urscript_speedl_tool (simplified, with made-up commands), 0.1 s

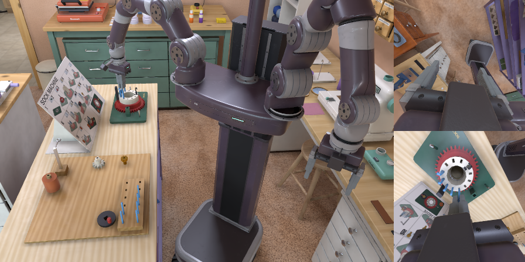R -348 760 1318, 0 100 0, 91 0 -42, 4. L 359 584 545, 0 100 0, -85 0 53, 94. Base. Camera 1738, 2 62 79, 100 -3 0

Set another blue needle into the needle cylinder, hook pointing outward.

right: speedl(in_tool([0.001, 0.010, 0.029, 0.00, 0.00, 0.00]), a=5)
right: rq_move(255)
left: speedl(in_tool([0.000, 0.000, 0.000, 0.00, 0.00, 0.00]), a=5)
left: rq_move(0)
set_base([0.000, 0.000, 0.00])
